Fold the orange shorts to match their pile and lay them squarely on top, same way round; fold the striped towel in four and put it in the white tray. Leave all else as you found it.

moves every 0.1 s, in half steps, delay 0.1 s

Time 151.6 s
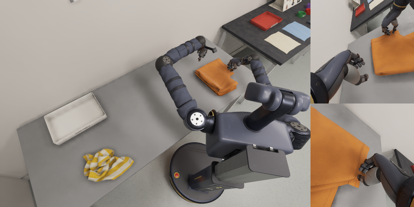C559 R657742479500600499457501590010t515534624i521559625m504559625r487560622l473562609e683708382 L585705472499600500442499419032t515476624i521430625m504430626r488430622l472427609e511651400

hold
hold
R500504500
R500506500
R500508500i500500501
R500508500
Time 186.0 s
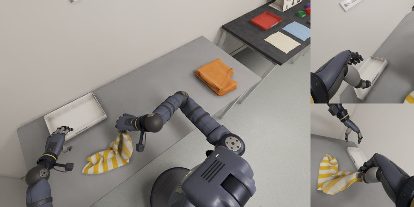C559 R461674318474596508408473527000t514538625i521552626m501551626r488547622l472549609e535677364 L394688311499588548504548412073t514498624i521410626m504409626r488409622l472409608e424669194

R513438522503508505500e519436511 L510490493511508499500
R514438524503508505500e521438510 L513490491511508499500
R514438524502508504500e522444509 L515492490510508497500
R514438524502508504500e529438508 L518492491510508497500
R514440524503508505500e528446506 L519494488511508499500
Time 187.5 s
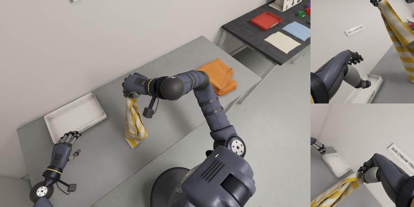C559 R474626339465591521421459545000t514539625i521552626m501551626r488547622l472549609e554640366 L411682303515571569487571430073t514498624i521410626m504409626r488409622l472409608e428679182

R520454521502506504500e518476495 L527496491508506498500e506522490
R517458521502506504500 L526496494508506498500e506518490
R517460521502506504500 L526498494506506499500e505518493
R517462521502506504500 L526498494506506499500e505516493
R518462518502504504500 L526498494506506499500e505512493
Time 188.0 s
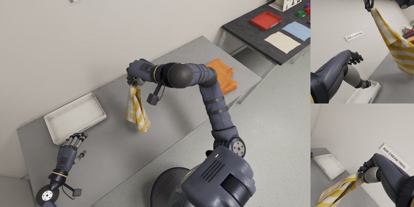C559 R478615344463590524424456548000t514539625i521552626m501551626r488547622l472549609e558634365 L418681301519566572485575435073t514498624i521410626m504409626r488409622l472409608e430684179

R515466517502504504500 L524498495506506499500e505512493
R515470517502506504500 L525498496506506499500e504512496
R514472515 L521498498506504499500e504512496
R511476512501504502500 L519498497504504500500e504512496
R507486505501502502500
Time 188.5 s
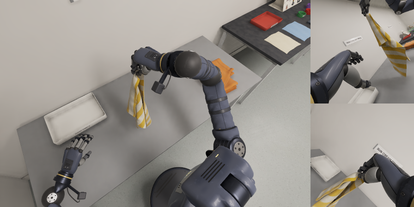C559 R482607349462589526427454551000t514539625i521552626m501551627r488547622l472549609e561631363 L424680300522562575482579441073t514498624i521410626m504409626r488409622l472409608e431687177

hold
hold
hold
hold
hold
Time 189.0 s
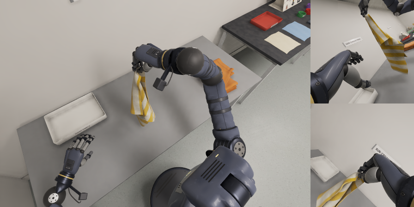C559 R483606349462589527428453551000t514539625i521552626m501551627r488547622l472549609e561631364 L425680300523562575482579441073t514498624i521410626m504409626r488409622l472409608e431687177

hold
hold
hold
hold
hold
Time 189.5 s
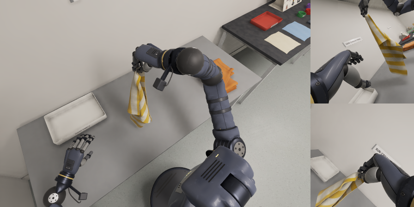C559 R483606349462588527428453551000t514539625i521552626m501551627r488547622l472549609e561631364 L425680300523562575482579441073t514498624i521410626m504409626r488409622l472409608e431687177

hold
hold
hold
hold
hold
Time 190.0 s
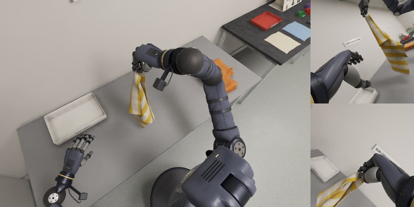C559 R483606349462588527428453551000t514539625i521552626m501551627r488547622l472549609e561631364 L425680300523562575482579441073t514498624i521410626m504409626r488409622l472409608e431687177

hold
hold
hold
hold
hold
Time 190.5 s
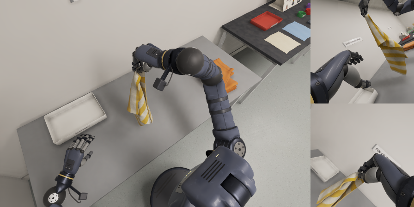C559 R483606349462588527428453551000t514539625i521552626m501551627r488547622l472549609e561631364 L425680300523562575482579441073t514498624i521410626m504409626r488409622l472409608e431687177

hold
hold
hold
hold
hold
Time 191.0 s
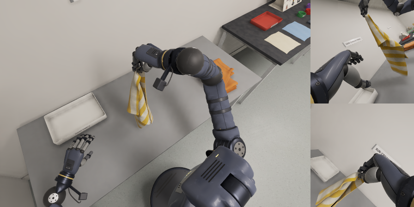C559 R483606349462588527428453551000t514539625i521552626m501551627r488547622l472549609e561631364 L425680300523562575482579441073t514498624i521410626m504409626r488409622l472409608e431687177

hold
hold
hold
hold
hold
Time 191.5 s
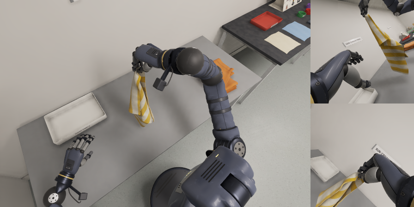C559 R483606349462588527428453551000t514539625i521552626m501551627r488547622l472549609e561631364 L425680300523562575482579441073t514498624i521410626m504409626r488409622l472409608e431687177

hold
hold
hold
hold
hold
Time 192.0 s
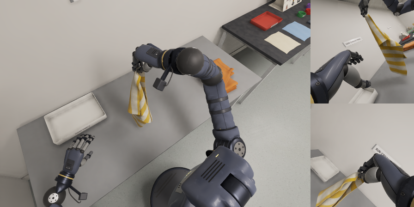C559 R483606349462588527428453551000t514539625i521552626m501551627r488547622l472549609e561631364 L425680300523562575482579441073t514498624i521410626m504409626r488409622l472409608e431687177

hold
hold
hold
hold
hold
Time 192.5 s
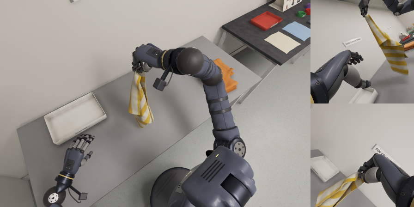C559 R483606349462588527428453551000t514539625i521552626m501551627r488547622l472549609e561631364 L425680300523562575482579441073t514498624i521410626m504409626r488409622l472409608e431687177

hold
hold
hold
hold
hold
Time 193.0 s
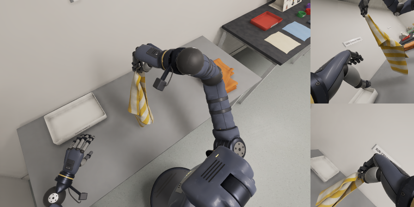C559 R483606349462588527428453551000t514539625i521552626m501551627r488547622l472549609e561631364 L425680300523562575482579441073t514498624i521410626m504409626r488409622l472409608e431687177

hold
hold
hold
hold
hold
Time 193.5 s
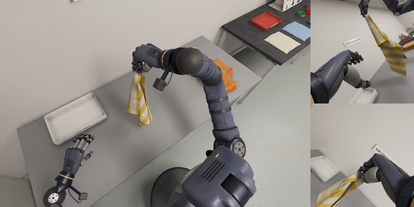C559 R483606349462588527428453551000t514539625i521552626m501551627r488547622l472549609e561631364 L425680300523562575482579441073t514498624i521410626m504409626r488409622l472409608e431687177

hold
hold
hold
hold
hold
